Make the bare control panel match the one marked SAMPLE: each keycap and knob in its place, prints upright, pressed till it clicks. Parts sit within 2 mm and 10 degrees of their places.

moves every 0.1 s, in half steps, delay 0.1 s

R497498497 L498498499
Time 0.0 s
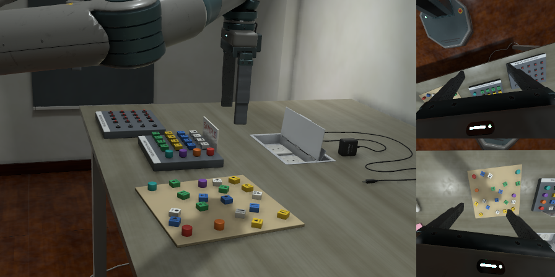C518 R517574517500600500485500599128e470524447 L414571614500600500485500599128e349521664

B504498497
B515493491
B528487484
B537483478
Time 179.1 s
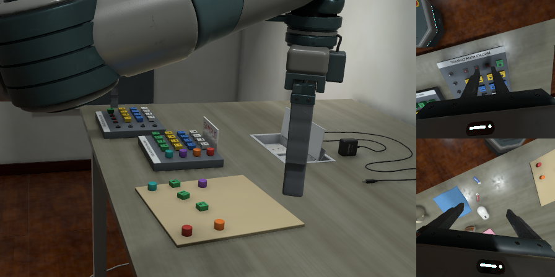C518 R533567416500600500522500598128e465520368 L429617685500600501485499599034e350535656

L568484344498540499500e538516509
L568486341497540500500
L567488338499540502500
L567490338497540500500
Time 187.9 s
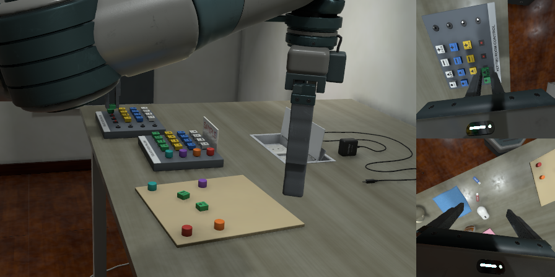C518 R533567416500600500522500598128e465520368 L424621692500600500404500470022e349536656

hold
hold
hold
L499510502
L498522503
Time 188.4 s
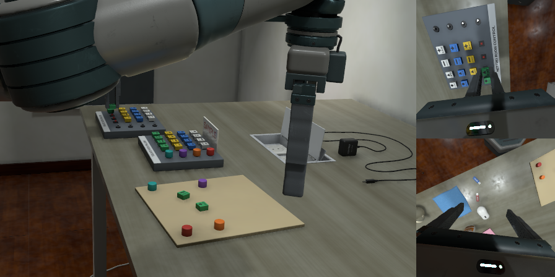C518 R533567416500600500522500598128e465520368 L424621692500600500404500470022e349536656

L499528502
L498524499
L498516499
hold
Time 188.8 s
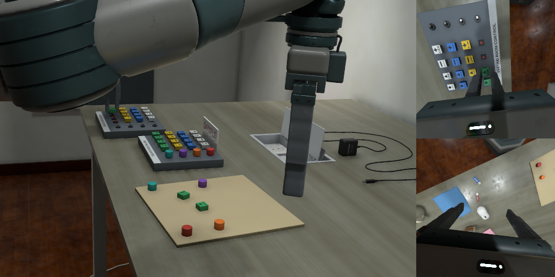C518 R533567416500600500522500598128e465520368 L424625692500600500405500470022e350536656

hold
L498498499500500500510
L498498499500500500507
hold
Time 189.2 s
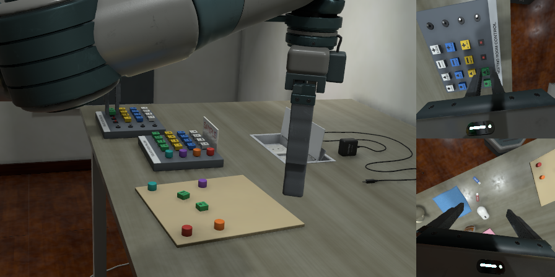C518 R533567416500600500522500598128e465520368 L424626692500600500404500470030e351536656

hold
L500494497
L500482497
L500470497
L497472498
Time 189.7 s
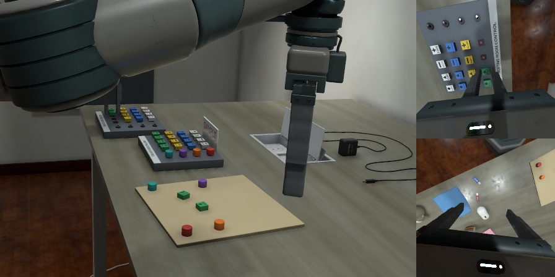C518 R533567416500600500522500598128e465520368 L425625692500600500405500470029e350536656

L498480496
hold
hold
hold
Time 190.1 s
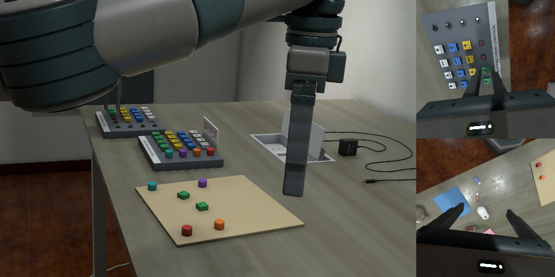C518 R533567416500600500522500598128e465520368 L424622692500600500404500470029e350536656

L498498499500500500481
hold
hold
hold
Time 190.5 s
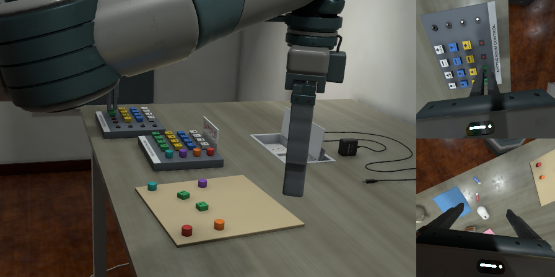C518 R533567416500600500522500598128e465520368 L424622692500600500405500470009e350536656

hold
L498504499
L498510499
L498516499
L500516497
L500516497
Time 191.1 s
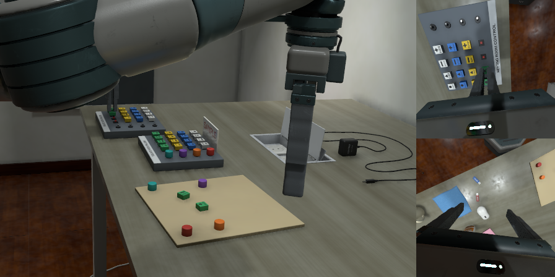C518 R533567416500600500522500598128e465520368 L424624692500600500405500470009e350536656

L500520497
L498520499500500500500
hold
hold
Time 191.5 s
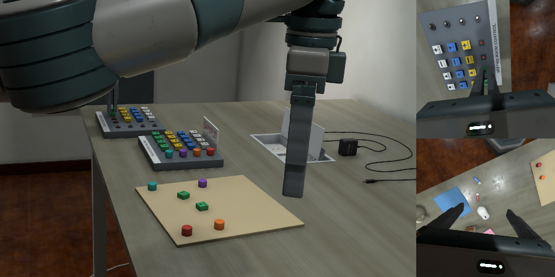C518 R533567416500600500522500598128e465520369 L424624692500600501405500470009e350536656

hold
L500500497
L503482490
L513468465500506500500
L525456436500512500525
L538456401500518500500
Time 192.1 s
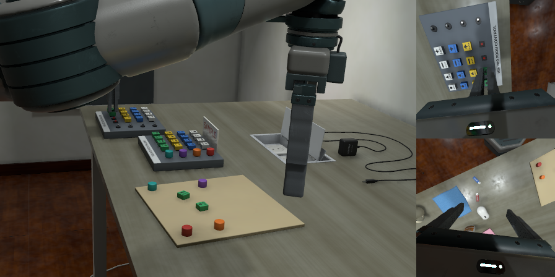C518 R533567417500600500522500598128e465520369 L426622689500600500404500472009e349535656

L549464380500524500500e510504503
L557474363500528500500e525514506
L563480355498530499500
L563484350498530499500
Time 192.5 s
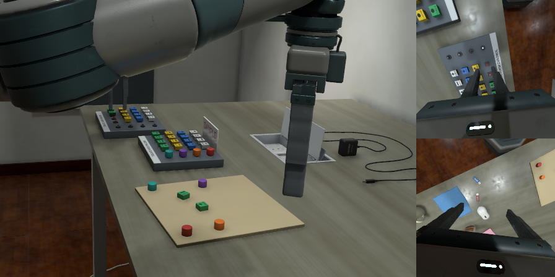C518 R533567416500600500522500598128e465520368 L434616669500600501401500485034e352536656

L565486349498530499500
L563488348499530502500
L563492348499530502500
L563494348499530502500
